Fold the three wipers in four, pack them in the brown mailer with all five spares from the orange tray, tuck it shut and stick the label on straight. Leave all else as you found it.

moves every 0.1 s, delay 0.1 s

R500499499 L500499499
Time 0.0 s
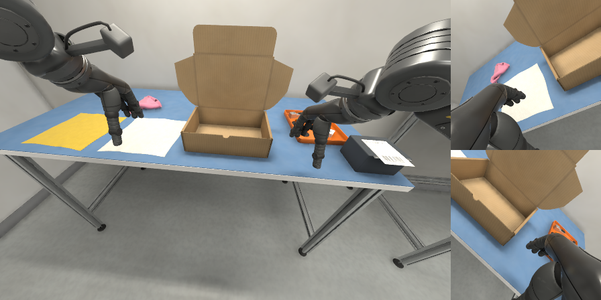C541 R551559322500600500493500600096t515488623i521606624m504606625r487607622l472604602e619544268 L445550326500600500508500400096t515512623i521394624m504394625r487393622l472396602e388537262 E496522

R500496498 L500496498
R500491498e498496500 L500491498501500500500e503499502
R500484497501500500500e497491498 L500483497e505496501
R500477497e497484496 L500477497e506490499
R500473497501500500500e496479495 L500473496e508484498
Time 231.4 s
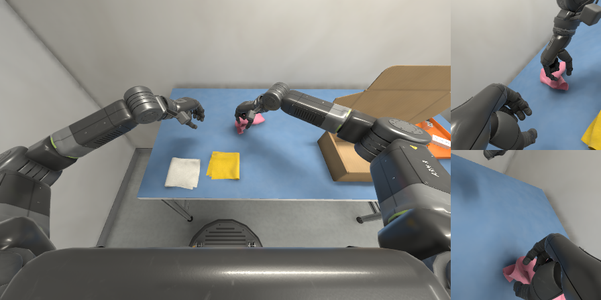C557 R521629369500600500428500569018t515524624i516570625m506543575r490541566l478539560e597573301 L474607350518598512453520414022t515472624i521434625m504435625r487435622l472432609e387579283 E500554

R500515500
R500516500
R500516500
R501513499
R500507499
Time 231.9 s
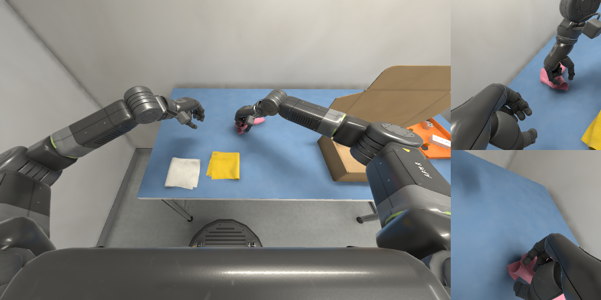C557 R521636369500600500428500570018t515524624i516570625m506543575r490541566l478539560e596577301 L474607350518598512453520414022t515472624i521434625m504435625r487435622l472432609e387579283 E500554

hold
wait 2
Rt500501500
Rt500506500i499496500
hold
Rt500505500i500496500
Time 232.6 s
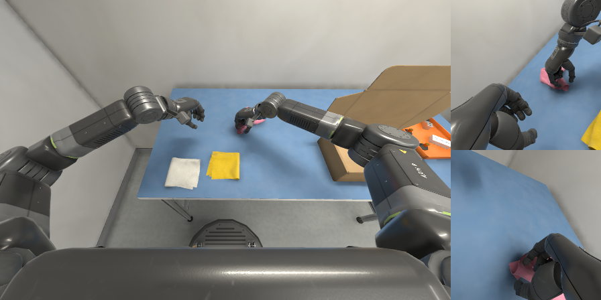C557 R521638369500600500428500569014t515527624i515568625m506543575r490541566l478539560e595578301 L474607350518598512453520414022t515472624i521434625m504435625r487435622l472432609e387579283 E500554

Rt500504500i500495500
Rt500504500i500495500
Rt500504500i500495500
Rt500504500i501495500
Rt500504500i501495500
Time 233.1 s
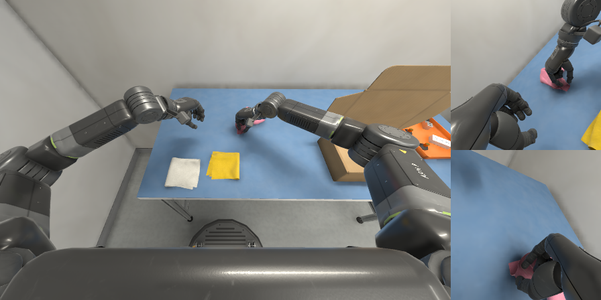C557 R521638369500600500428500569005t515533624i515562625m506543574r490541566l478539560e595578301 L474607350518598512453520414022t515472624i521434625m504435625r487435622l472432609e387579283 E500554

Rt500504500i501495500
Rt500505500i501495500
Rt500505500i500495500
Rt500505500i500495500
Rt500506500i501494499
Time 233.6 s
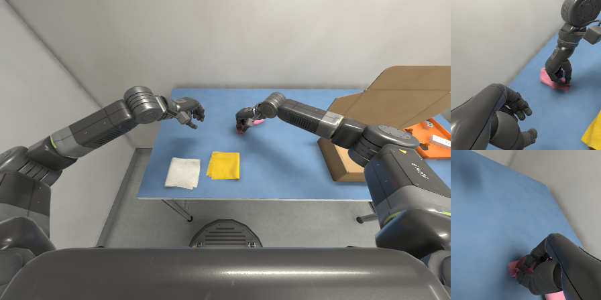C557 R521638369500600500428500570000t515539625i517555626m506543575r490541566l478539560e595578301 L474607350518598512453520414022t515472624i521434625m504435625r487435622l472432609e387579283 E500554

Rt500507499i501493498
Rt500507499i501495499
Rt502519492i504479492m500500498r500500499l501500498
Rt504534482i507464481m500500497r500500497
Rt507544473i511455471m500500497l501500497
Ri510456471m500500497r500500497
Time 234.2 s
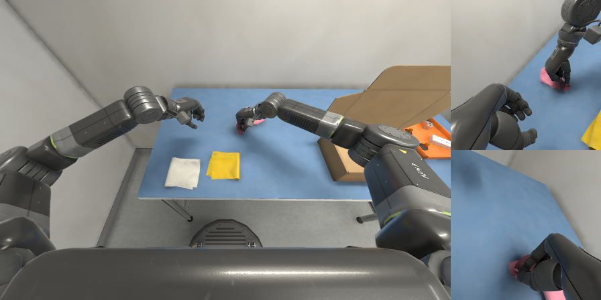C557 R521638369500600500428500570000t515540625i516554626m506543573r490541565l479539558e595578301 L474607350518598512453520414022t515472624i521434625m504435625r487435622l472432609e387579283 E500554

Rm500500497r500500497l501500497
Rm500500497
Rm500500497r499500497l500500498
Rm500500497l500500498
Rm500500497r500501497l500500498
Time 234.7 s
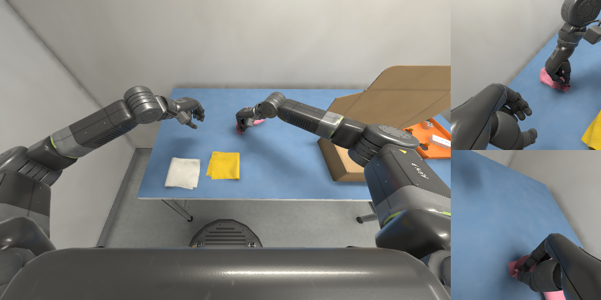C557 R521638369500600500428500569000t515541625i516554626m506543568r490540560l479539555e595578301 L474607350518598512453520414022t515472624i521434625m504435625r487435622l472432609e387579283 E500554

Rm500500497l500501498
Rr500501498
Rm500501498r499501498l500501499
Rl500501499
Rm500501499r500501499
Rr500502499l500501499
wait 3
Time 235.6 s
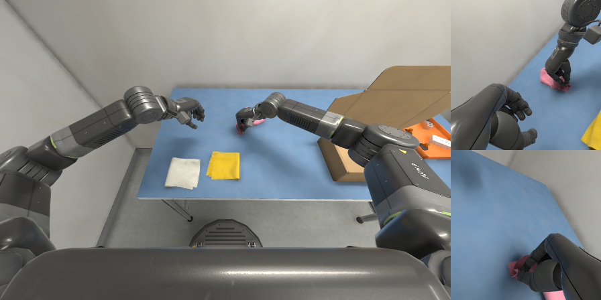C557 R521638369500600500428500569000t515541625i516554626m506545563r490543555l478542551e595578301 L474607350518598512453520414022t515472624i521434625m504435625r487435622l472432609e387579283 E500554

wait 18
R501491499
R501482498
R500474498500500500500
R500471497
R500467497
R500465496e505482502
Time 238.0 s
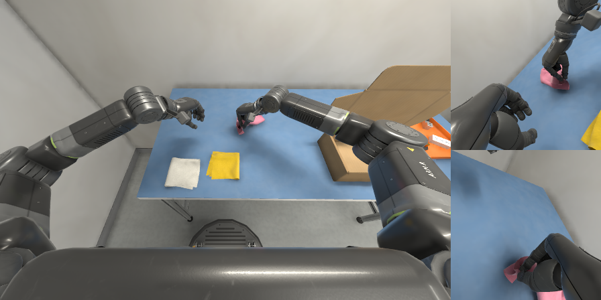C557 R521630369500600500428500569000t515541625i516554626m506545563r490543556l478542551e597575301 L474607350518598512453520414022t515472624i521434625m504435625r487435622l472432609e387579283 E500554

R500462496
R501460495
R501460493502500502500
R501459493504500504500
R501459492505500505500
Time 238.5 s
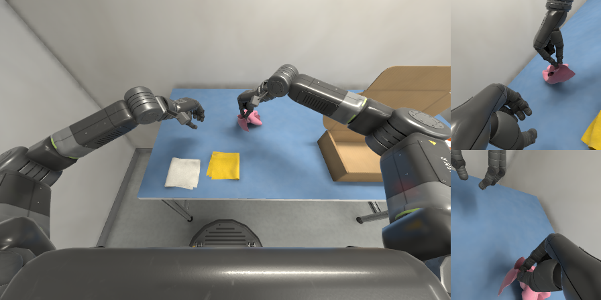C557 R521612367499600501428499569000t515541625i516554626m506545563r490543556l478542551e600566301 L474608350518598512453520414022t515472624i521434625m504435625r487435622l472432609e387579283 E500554

R501459491506500506500
R502459489507500508500e517488490
R502460489508500509500
R502462488509500509500
R502464489509500510500
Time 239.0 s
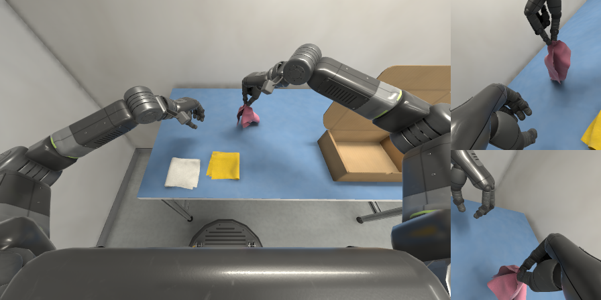C557 R521592363488599512429483569000t515541625i516553626m506545563r490543556l478542551e608561297 L474607350518598512453520414022t515472624i521434625m504435625r487435622l472432609e387579283 E500554

R502468489509500510500
R502471490508500509500
R501474490508500508500
R501478491507500507500
R500487494505499505500
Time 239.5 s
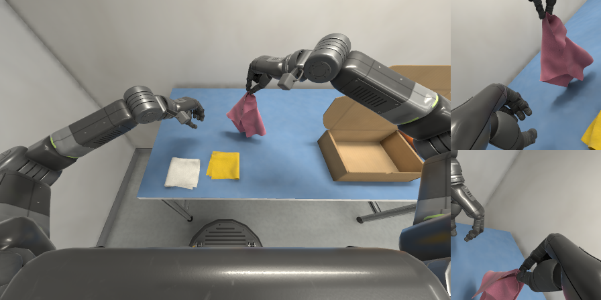C557 R521577359473593527434462564000t515540625i516553626m506545563r490543555l478542551e615560290 L474607350518598512453520414022t515472624i521434625m504435625r487435622l472432609e387579283 E500554

hold
hold
hold
R500499499
hold
